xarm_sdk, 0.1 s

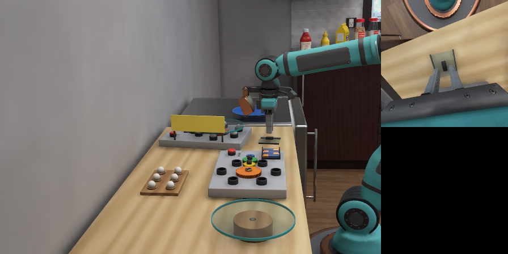R 380 -55 909, 0 0 -100, -3 100 0, 23. Camera 142 1534 1392, 31 -91 -28, -95 -31 -6
arm.set_servo_cartesian([380.1, -54.8, 908.9, 179.9, -0.1, -178.1])
arm.set_gripper_position(181)

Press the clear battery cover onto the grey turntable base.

arm.set_servo_cartesian([380.3, -54.7, 891.9, 179.9, -0.1, -178.1])
